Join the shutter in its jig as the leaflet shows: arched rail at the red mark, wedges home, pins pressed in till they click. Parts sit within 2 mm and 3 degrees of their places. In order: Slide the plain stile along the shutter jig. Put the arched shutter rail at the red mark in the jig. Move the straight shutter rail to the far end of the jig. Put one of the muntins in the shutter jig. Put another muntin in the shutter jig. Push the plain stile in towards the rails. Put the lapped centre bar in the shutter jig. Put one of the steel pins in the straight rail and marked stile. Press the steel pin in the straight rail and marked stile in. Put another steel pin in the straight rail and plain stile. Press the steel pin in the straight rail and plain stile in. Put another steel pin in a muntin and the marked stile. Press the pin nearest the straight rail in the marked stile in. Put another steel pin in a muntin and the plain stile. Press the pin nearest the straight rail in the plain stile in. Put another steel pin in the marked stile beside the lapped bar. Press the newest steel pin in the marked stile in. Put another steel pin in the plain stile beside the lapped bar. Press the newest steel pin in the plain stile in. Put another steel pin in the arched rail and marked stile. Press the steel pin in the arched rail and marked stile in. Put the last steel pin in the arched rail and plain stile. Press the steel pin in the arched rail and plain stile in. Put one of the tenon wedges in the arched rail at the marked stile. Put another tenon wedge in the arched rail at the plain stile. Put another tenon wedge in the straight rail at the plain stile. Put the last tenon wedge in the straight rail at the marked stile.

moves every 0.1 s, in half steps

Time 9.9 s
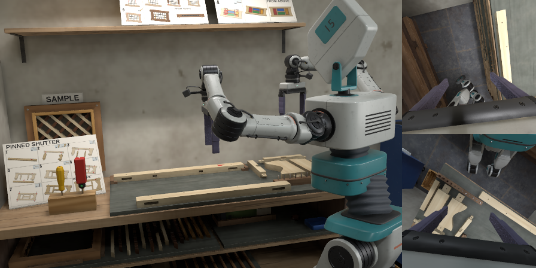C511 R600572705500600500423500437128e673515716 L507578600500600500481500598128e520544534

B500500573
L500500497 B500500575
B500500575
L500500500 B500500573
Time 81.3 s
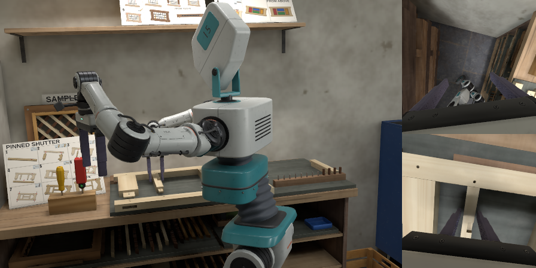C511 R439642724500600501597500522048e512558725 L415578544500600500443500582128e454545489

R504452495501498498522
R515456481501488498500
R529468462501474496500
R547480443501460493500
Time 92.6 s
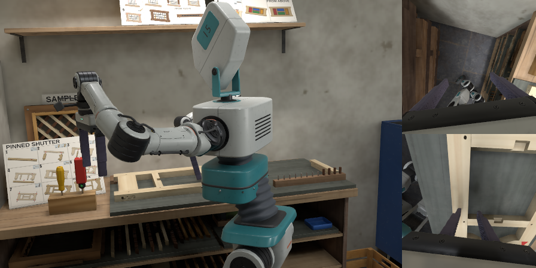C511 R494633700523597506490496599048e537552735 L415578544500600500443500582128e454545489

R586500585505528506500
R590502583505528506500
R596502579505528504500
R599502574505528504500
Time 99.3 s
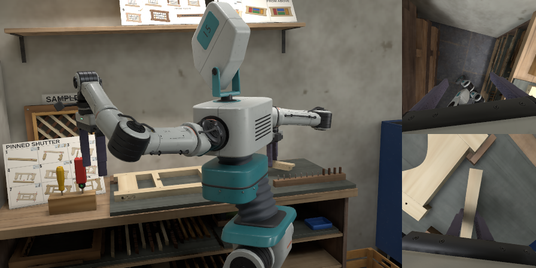C511 R581634741500600500567500575031e627567679 L415578544500600500443500582128e454545489

R370500478499468502500e476500570
R370500478499468502500e469498580
R370500478500468503500e458496587
R369498479500468503500e444494596
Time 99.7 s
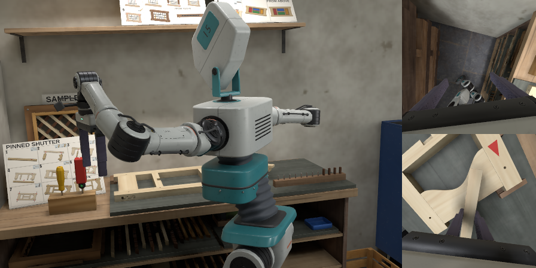C511 R553634736500600500546500589031e620566697 L415578544500600500443500582128e454545489

R370498478499468502500
R370500478499468502500
R370500478500468503500
R370498478500468503500
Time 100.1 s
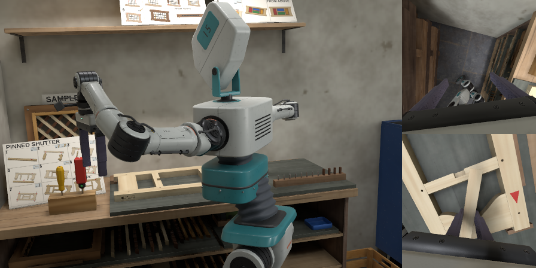C511 R524634731500600500523500597031e602562719 L415578544500600500443500582128e454544489

R372498479499468502500
R372500479499470502500
R372500479500470503500
R372498479500468503500e366476533
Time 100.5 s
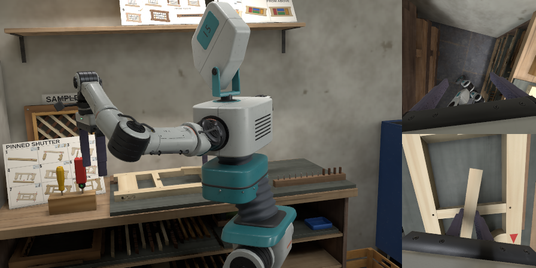C511 R496634726501600499500501600031e573556734 L415578544500600500443500582128e454545489

R381498481500470503500e378478520
R395498485500476503500e395482508
R417500486500480503500e419488500
R436502491500484503500
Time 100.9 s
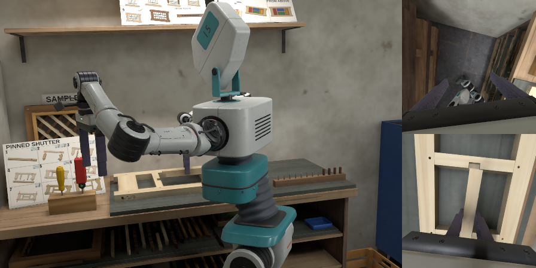C511 R475634722500600500481500598031e549552736 L415578544500600500443500582128e454545489

R456502494499490502500
R474502498499494502500
R488500499
hold
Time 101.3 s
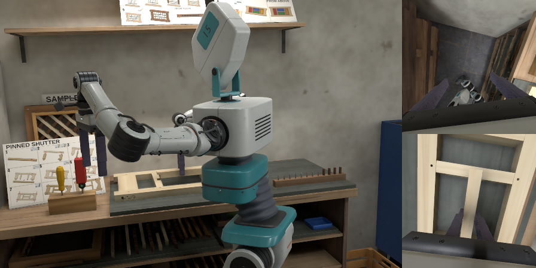C511 R470635721499600499478501597031e543552736 L415578544500600500443500582128e454545489

hold
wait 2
R499502502
R500506503501500498500
R500508503
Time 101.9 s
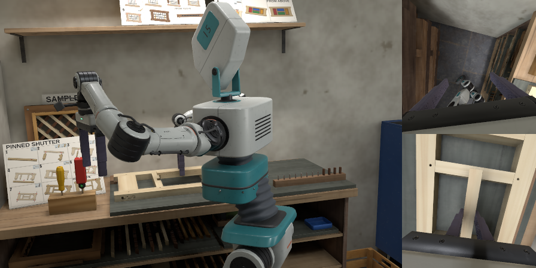C511 R470636722500600500478500597031e542552736 L415578544500600500443500582128e454545489

R500508500
R500508500
R500508500
R500510500
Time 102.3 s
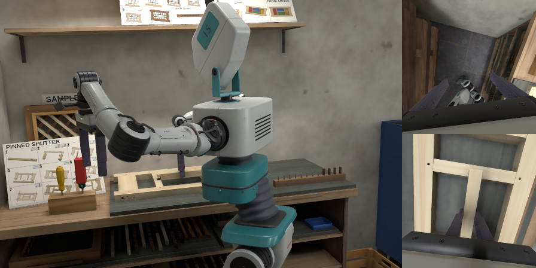C511 R470638722500600500478500597031e542552736 L415578544500600500443500582128e454545489

R500510500
R500510500
R500510500
R500510500
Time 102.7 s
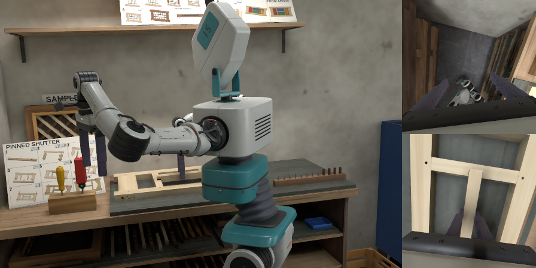C511 R470640722500600500478500597031e542553736 L415578544500600500443500582128e454545489

R500510500
R500510500
R500510500
R500510500
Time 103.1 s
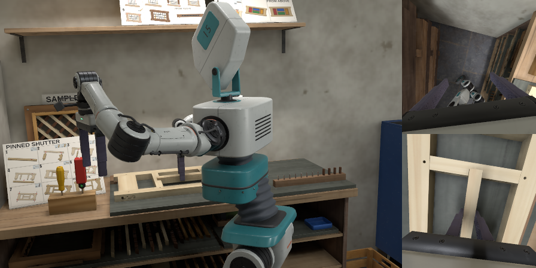C511 R470642722500600500478500597031e541554736 L415578544500600500443500582128e454545489

R500514500500500500500
R500518500
R500500500
hold
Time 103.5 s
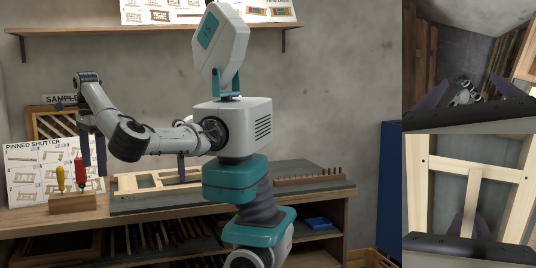C511 R470642722500600500477500597032e541554735 L415578544500600500443500582128e454545489

hold
hold
hold
hold
R500498500
